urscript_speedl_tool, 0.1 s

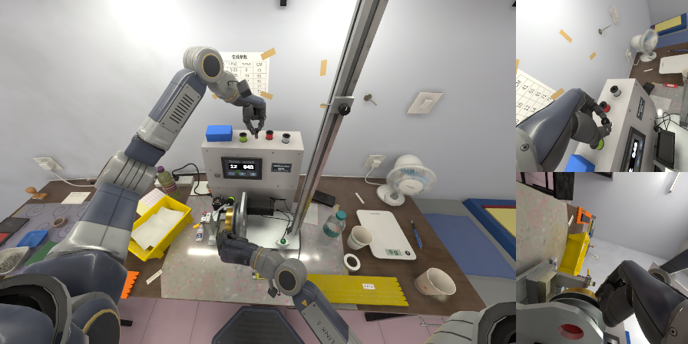R -99 545 244, -35 36 86, -94 -13 -33, 0, tips 21 44 80, 18 46 124, 6 43 75, -10 40 66, -22 39 59. L -7 305 491, 8 100 -1, -74 6 -67, 4, tips 17 -34 124, 16 -60 125, 6 -45 63, -10 -43 56, -22 -42 51. Base. Head 3 46. Camera 1504, 0 72 70, 100 0 0

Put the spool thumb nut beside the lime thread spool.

speedl(in_tool([0.000, -0.005, 0.001, 0.00, 0.00, 0.00]), a=5) # right
rq_move(255) # right
set_thumb([0.000, 0.000, 0.000]) # right
set_index([0.000, 0.011, 0.005]) # right
set_middle([0.000, 0.000, 0.000]) # right
set_ring([0.000, 0.000, 0.000]) # right
set_little([0.000, 0.000, 0.000]) # right
speedl(in_tool([-0.024, -0.016, 0.096, -0.01, 0.03, 0.02]), a=5) # left
rq_move(255) # left
set_thumb([0.000, 0.000, 0.000]) # left
set_index([0.000, 0.000, 0.000]) # left
set_middle([0.000, 0.000, 0.000]) # left
set_ring([0.000, 0.000, 0.000]) # left
set_little([0.000, 0.000, 0.000]) # left
set_base([0.000, 0.000, 0.00])
set_head([0.00, 0.00])
